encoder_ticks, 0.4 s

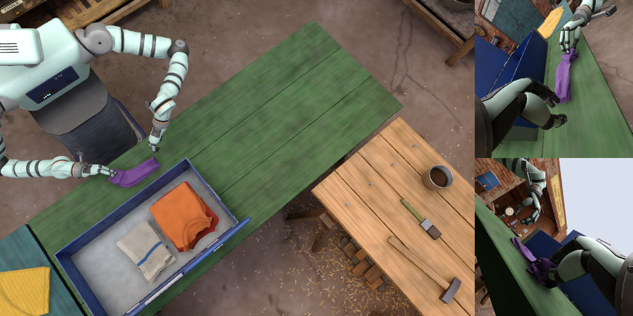R joints 18 33 -34 122 3 -18 35, 476 -35 32, 60 53 -60, 45 40 80, 3, tips 13 29 104, 17 44 106, 3 44 105. L joints 51 63 -29 115 105 -81 13, 499 180 77, 0 0 -100, -48 88 0, 24, tips 13 -21 104, 18 -58 106, 3 -58 105. Torso joints 158. Base. Camera 1084 82 1470, -23 21 -95, 63 77 2
2250,2424,1664,3435,2078,1842,2444,3,13,29,104,17,44,106,3,44,105,2624,2761,1720,3352,3237,1122,2193,24,13,-21,104,18,-58,106,3,-58,105,158,0,0,2048

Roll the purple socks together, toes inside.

2343,2492,1621,3493,2250,1588,2522,44,13,7,105,18,70,107,3,69,106,2624,2761,1720,3352,3237,1122,2193,24,13,-21,104,18,-58,106,3,-58,105,158,0,0,2048
